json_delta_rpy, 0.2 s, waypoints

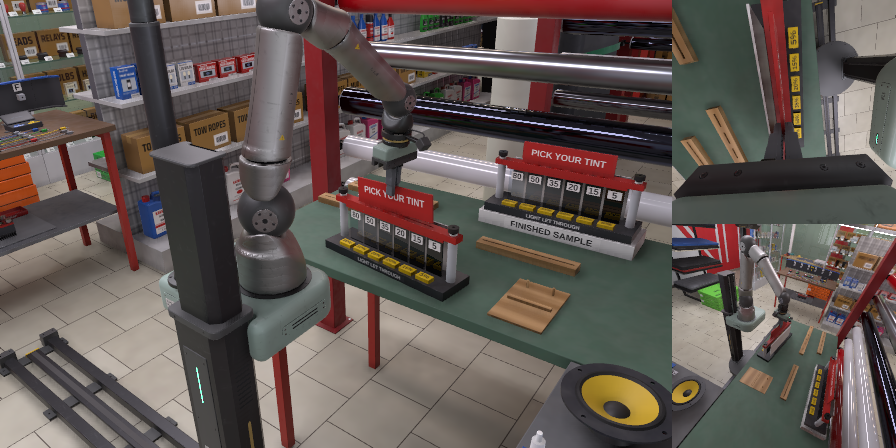R 390 -71 206, 1 8 -100, -99 13 0, 3. Base. Camera -654 -767 715, 69 58 -43, 63 -78 -4

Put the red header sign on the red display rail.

{"arm": {"position": {"x": -0.3, "y": 2.1, "z": -5.0}, "rotation": {"roll": 0.5, "pitch": -0.2, "yaw": 0.5}, "grip": 0.00}, "base": {"forward": 0.0, "left": 0.1, "turn_left": 0.0}}
